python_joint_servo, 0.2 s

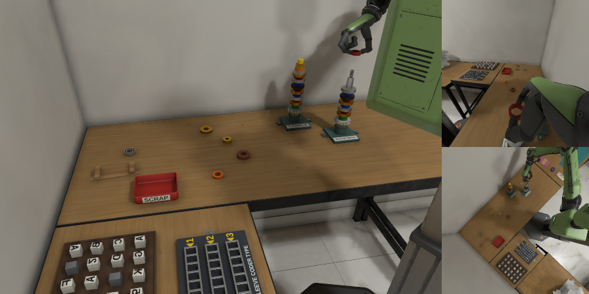R joints -44 123 85 66 101, 413 -350 309, -42 31 -86, 59 81 0, 16, tips 18 25 107, 17 67 108, 7 45 64, -10 43 56. Torso joints 744. Base. Camera -198 673 704, 66 -50 -56, -61 -79 -2
arm.servo_j([-0.766, 2.150, 1.478, 1.150, 1.763])
arm.gripper.move(0.016)
arm.move_thumb(0.018, 0.025, 0.107)
arm.move_index(0.017, 0.067, 0.108)
arm.move_middle(0.007, 0.045, 0.064)
arm.move_ring(-0.010, 0.043, 0.056)
torso.move(0.744)
base.move(0.000, 0.000, 0.000)

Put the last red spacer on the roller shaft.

arm.servo_j([-0.763, 2.150, 1.479, 1.150, 1.764])
arm.gripper.move(0.001)
arm.move_thumb(0.017, 0.027, 0.105)
arm.move_index(0.018, 0.061, 0.105)
torso.move(0.741)
